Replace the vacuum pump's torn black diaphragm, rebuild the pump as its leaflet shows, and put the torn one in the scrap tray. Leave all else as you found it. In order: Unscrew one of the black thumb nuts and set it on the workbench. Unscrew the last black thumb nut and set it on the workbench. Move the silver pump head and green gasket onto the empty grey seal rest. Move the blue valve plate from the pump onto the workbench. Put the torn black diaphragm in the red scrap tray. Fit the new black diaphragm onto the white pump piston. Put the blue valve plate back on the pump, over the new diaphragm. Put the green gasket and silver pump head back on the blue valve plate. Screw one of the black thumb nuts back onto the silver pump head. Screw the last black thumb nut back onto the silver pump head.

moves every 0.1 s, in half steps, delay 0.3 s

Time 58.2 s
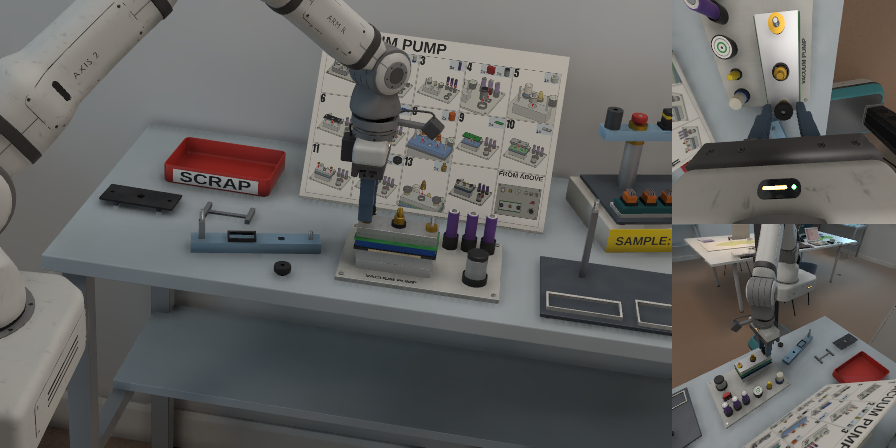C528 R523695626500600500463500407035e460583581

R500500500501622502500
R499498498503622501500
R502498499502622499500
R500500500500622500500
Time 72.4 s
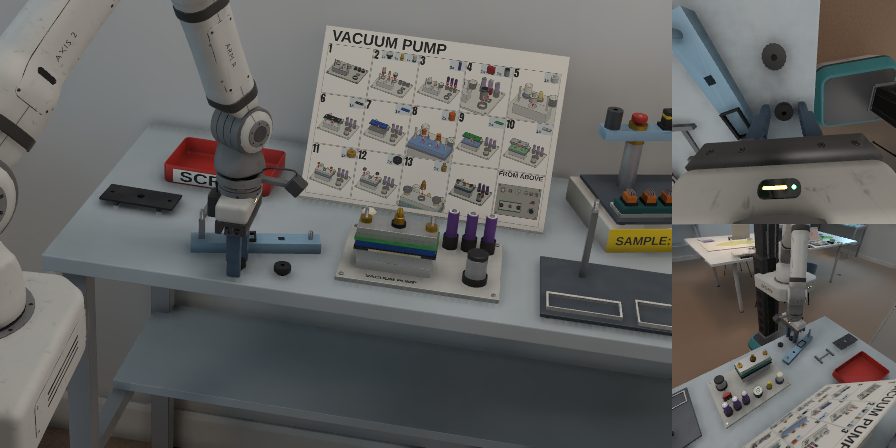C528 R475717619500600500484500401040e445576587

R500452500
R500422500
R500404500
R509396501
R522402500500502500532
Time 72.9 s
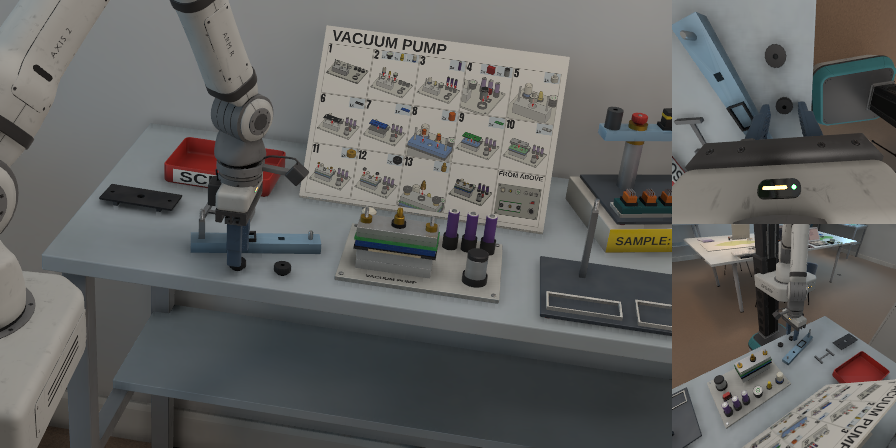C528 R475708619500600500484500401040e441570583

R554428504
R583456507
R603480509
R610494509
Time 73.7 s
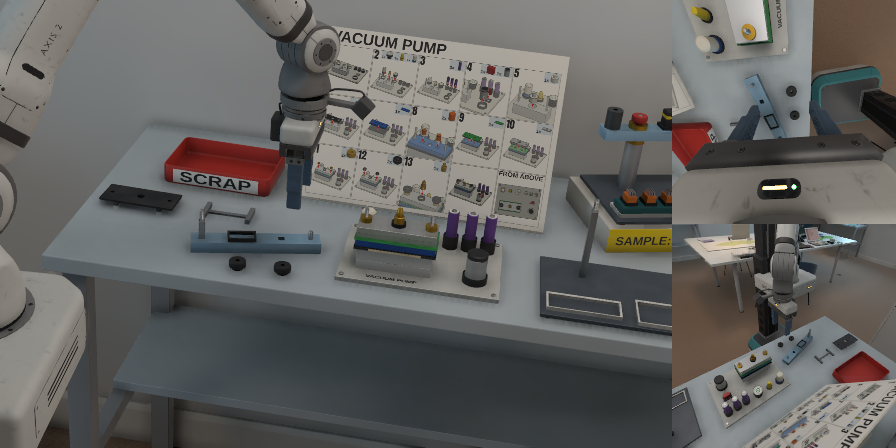C528 R503686621499600500483500401072e446569576

R605500508
R596502508
R567512505
R536520504
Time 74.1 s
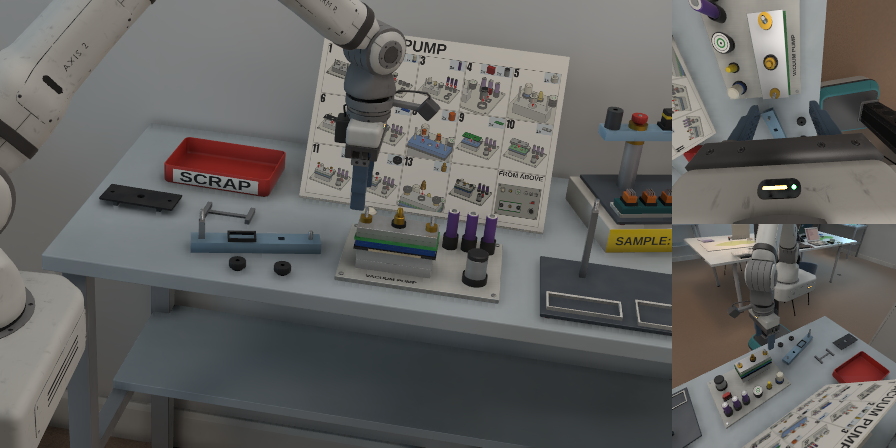C528 R526686623500600500483500401072e459581578

R513514501
hold
R500500500
hold
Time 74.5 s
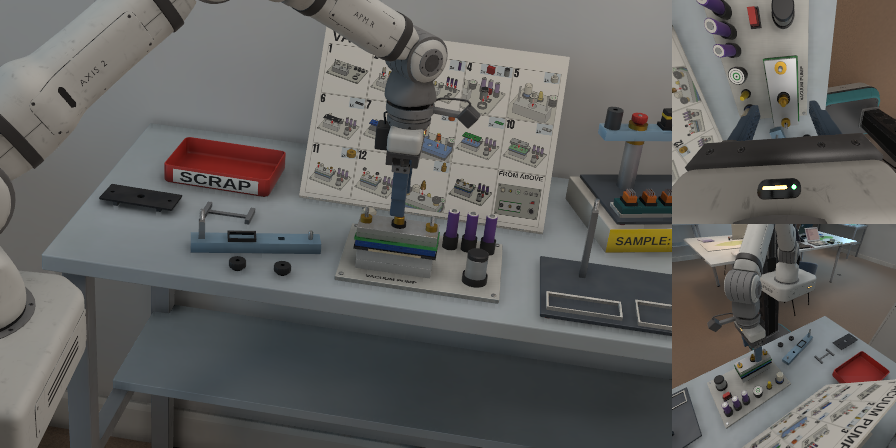C528 R536689624500600500483500401072e465588580

hold
hold
hold
R500518500
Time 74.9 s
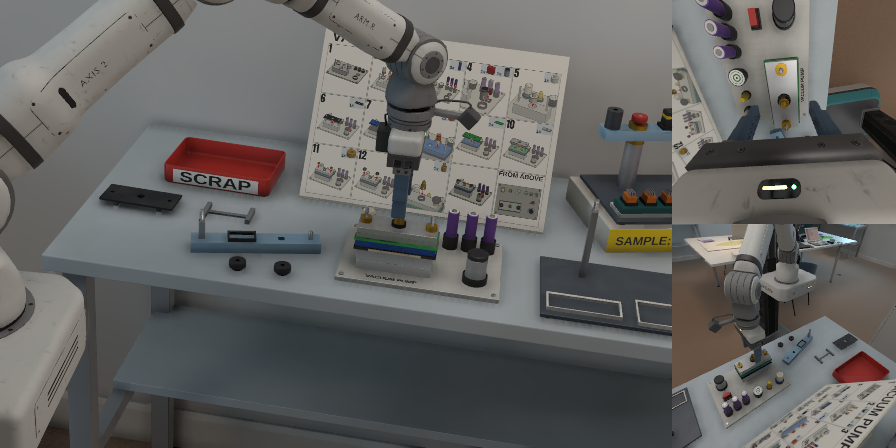C528 R536689624500600500483500401072e465588580

R500538500
R500552500
R500554500
R500550500
R500542500
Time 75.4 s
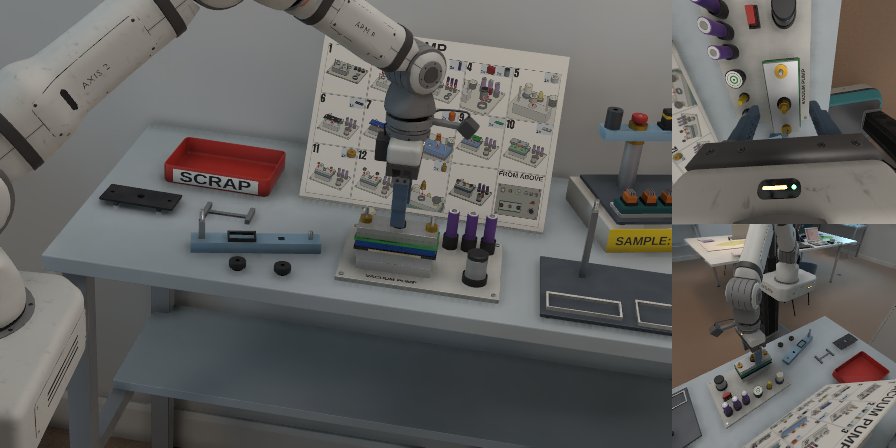C528 R536696624500600500483500401072e467591581

R500524500
hold
hold
R500498500500500500478
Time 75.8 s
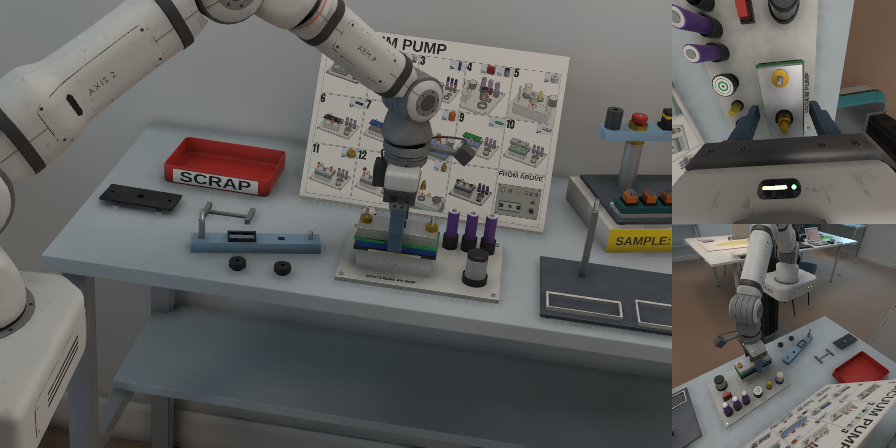C528 R536705624500600500483500401072e469595583

hold
hold
hold
hold
hold
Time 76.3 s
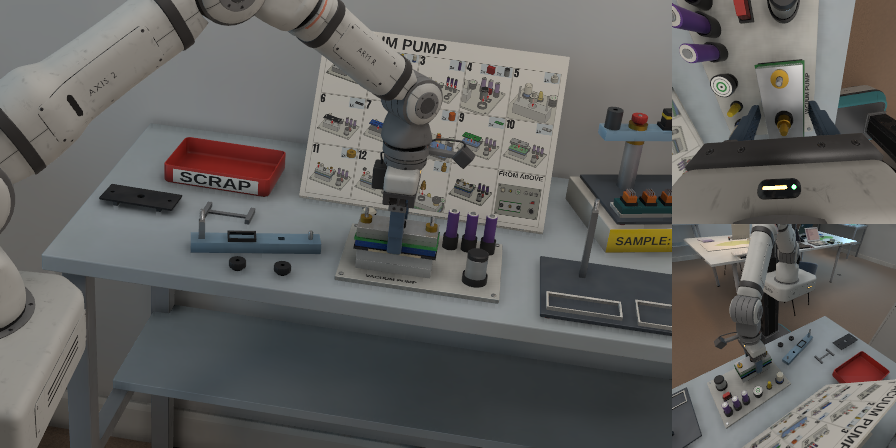C528 R536705624500600500483500401060e469595583

hold
R500500500500500500492
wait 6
R502502499
hold
hold
R502490499
R502476499
R500460500
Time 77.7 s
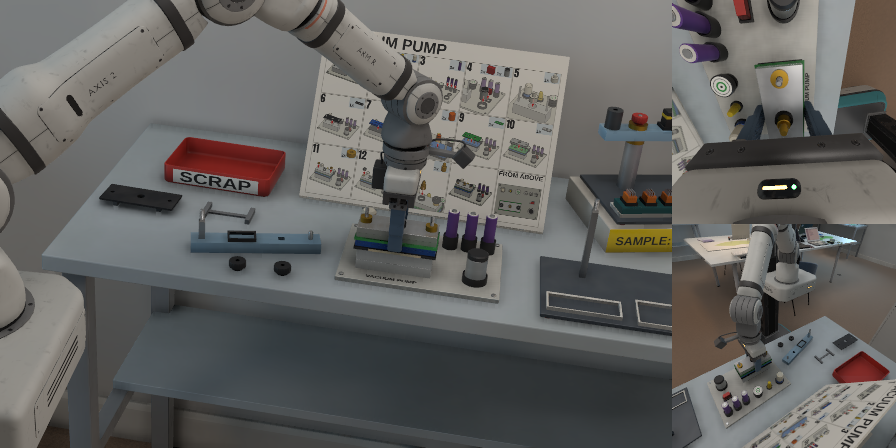C528 R536705624500600500483500401055e469595583

R500452500
R500450500
R494448502
R473452513
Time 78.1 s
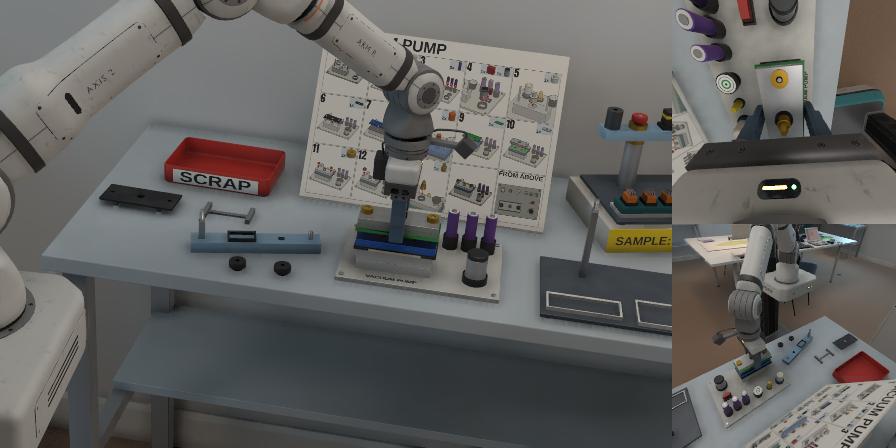C528 R536698624500600500483500401055e468592581

R449462528
R423478543
R409490551
R403496553
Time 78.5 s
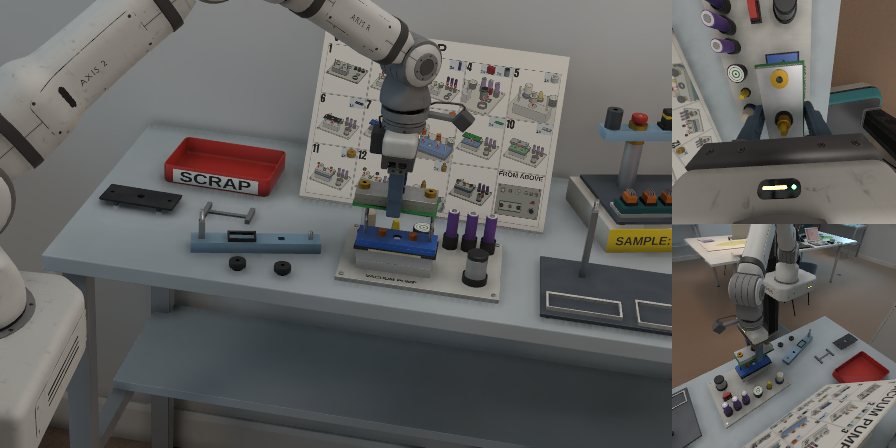C528 R532690626500600500483500401055e464587581

R401498554
R401498554
R401498554
R404498555
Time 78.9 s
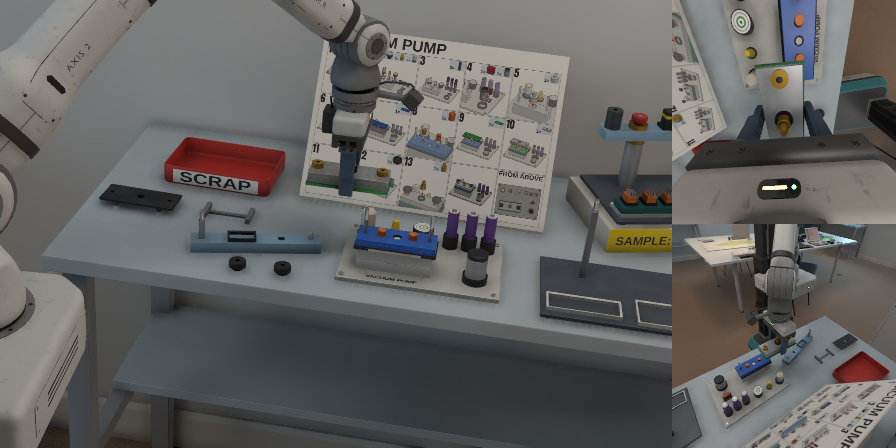C528 R511688638500600500483500401055e452579586

R403498553
R403496553
R403500553
R410516550
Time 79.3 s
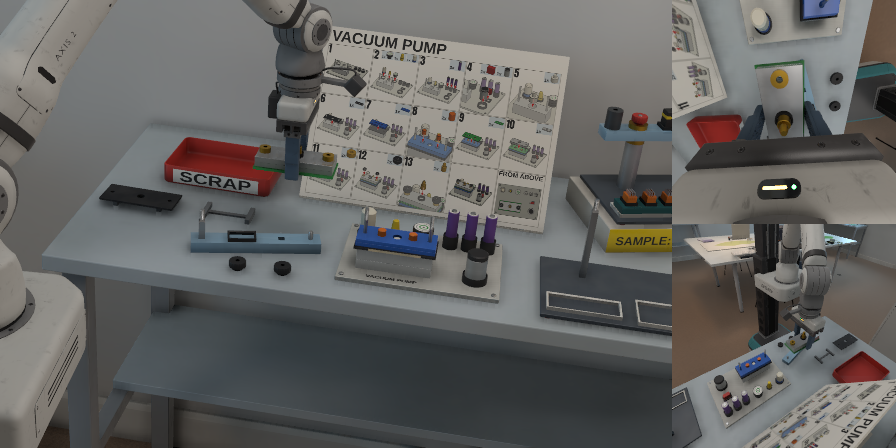C528 R490688650500600499483499401055e441576591

R421536544501498502500
R447564529
R474584515
R493590505
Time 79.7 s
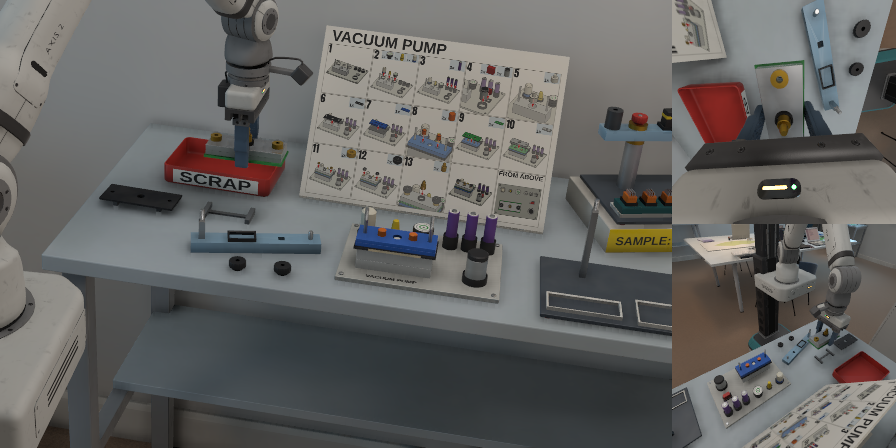C528 R472692660500600499484499401055e433576597

R500580500
R501562497
R501544497
R500528500
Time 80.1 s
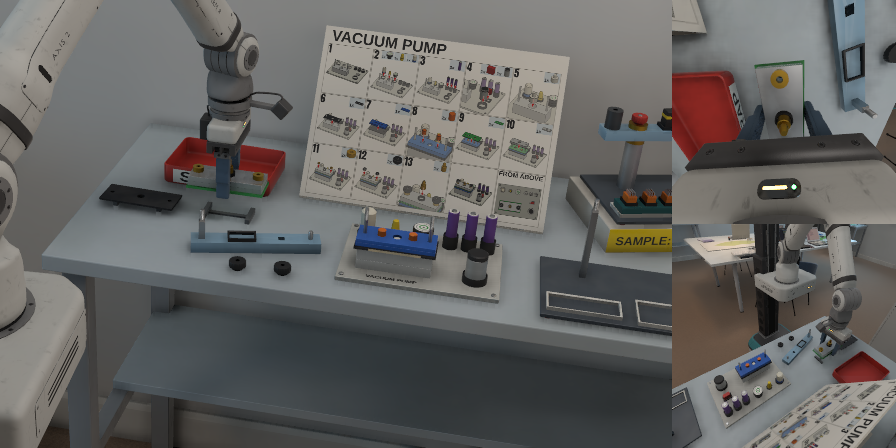C528 R468710662500600499484499401055e436585605

R500516500
R500506500
R500504500
hold
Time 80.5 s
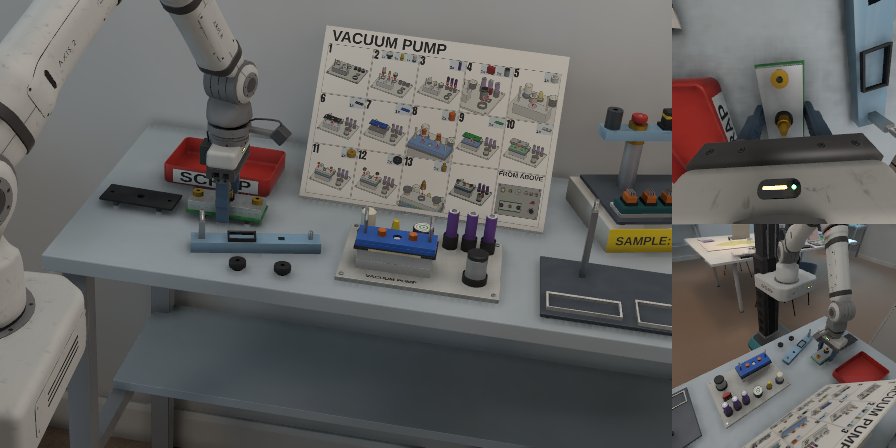C528 R468717662500600499484500401055e437589608

hold
R500498500
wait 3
R500500500500500500515
hold
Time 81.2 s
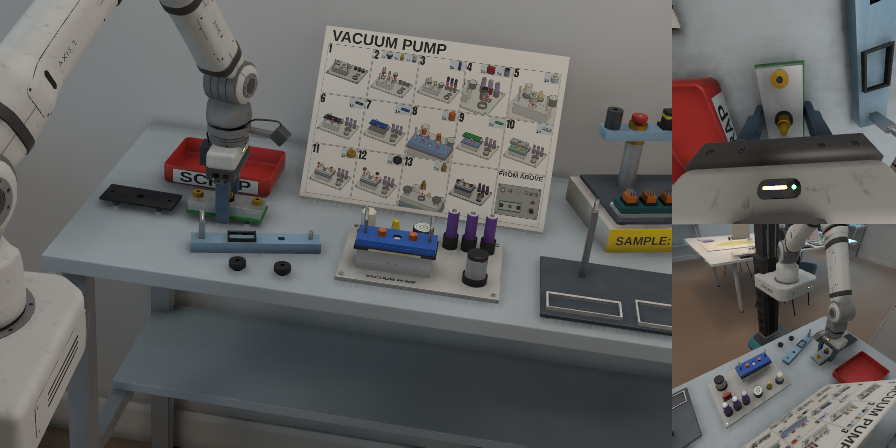C528 R468717662500600500484500401055e437589608

hold
hold
hold
hold
R499480498
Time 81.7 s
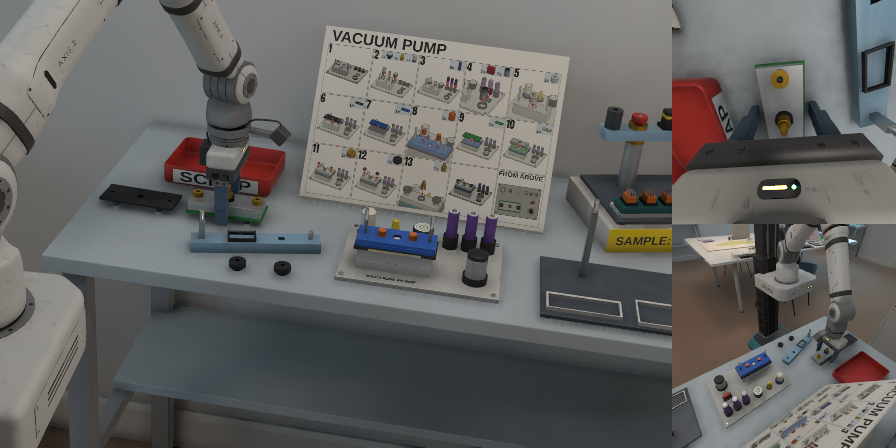C528 R468717662500600500484500401070e437589608

R499458498
R499430498
R501412497
R506400498
R514404492500500500494
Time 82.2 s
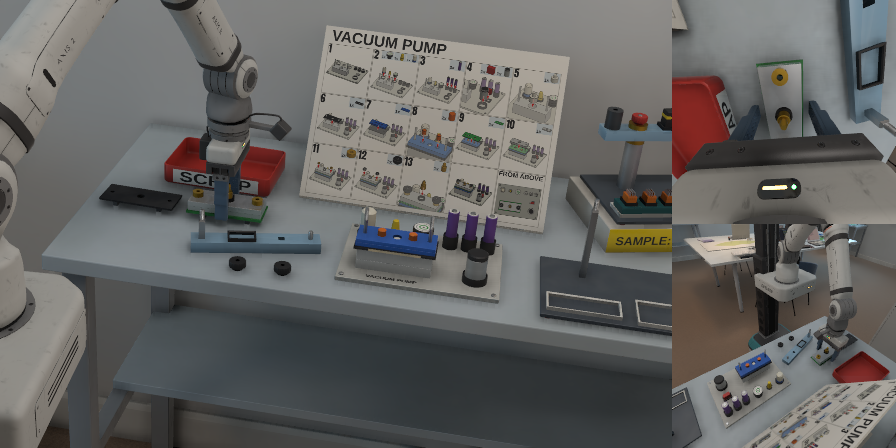C528 R468712662500600500484500401070e436584604

R538424478
R563448463
R583472455
R590490450
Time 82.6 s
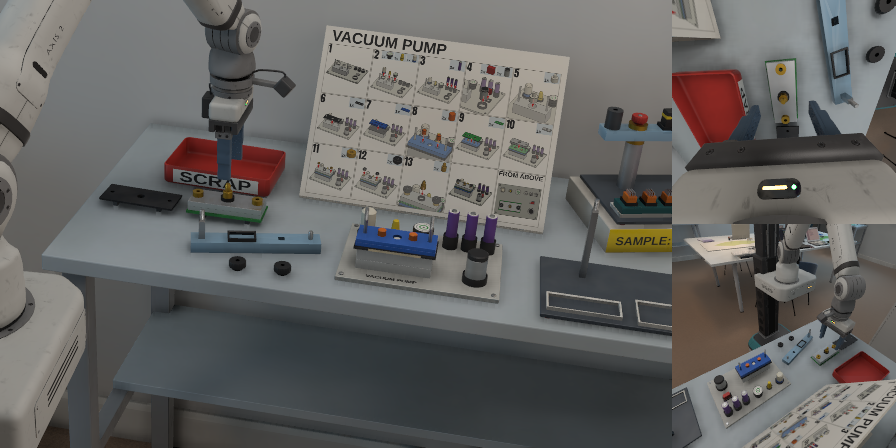C528 R470692661500600500484500401067e433575596

R591500449
R591500449
R591500449
R591500447
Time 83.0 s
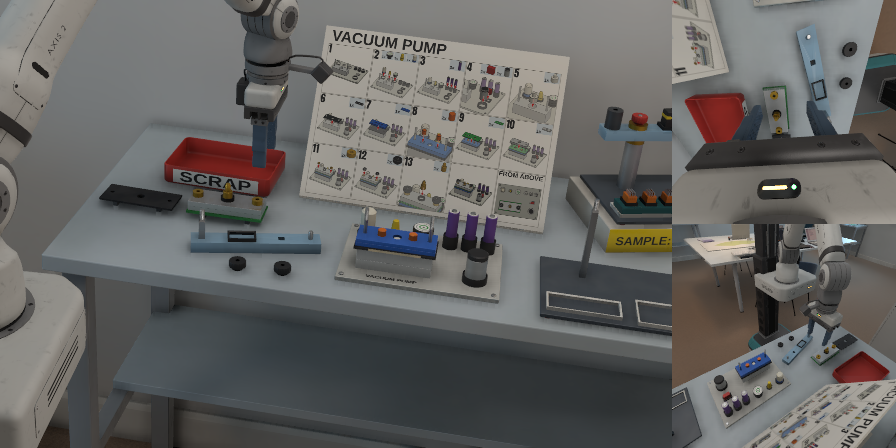C528 R488687651500600500484500401064e441575590

R593500448
R593500448
R591500449499502498500
R589500448
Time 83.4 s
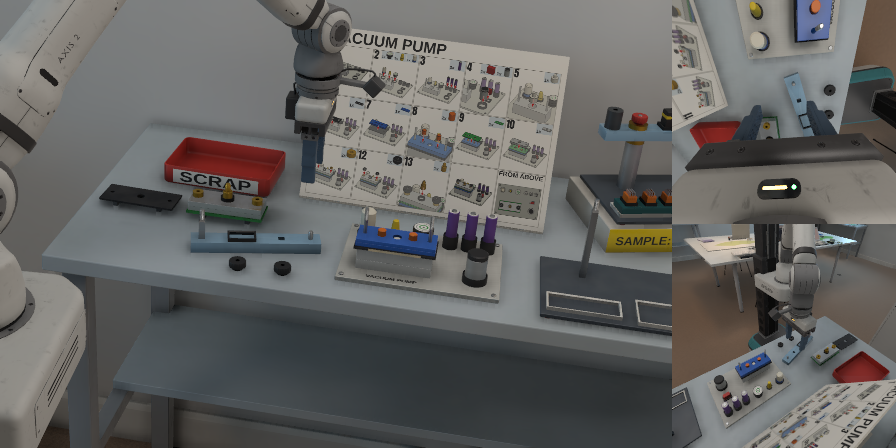C528 R507687640500600500484500401064e451578586

R586498451
R577500457
R553510471
R528520484
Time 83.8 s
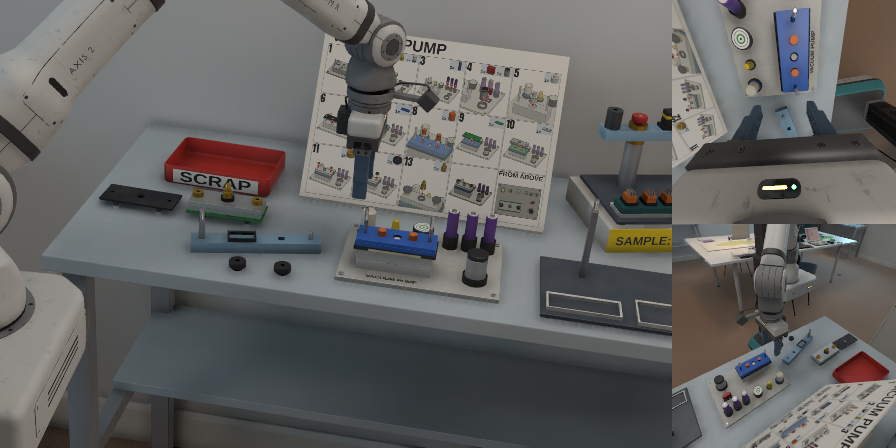C528 R526687629500600500483500401064e460584581

R510516494
hold
hold
hold
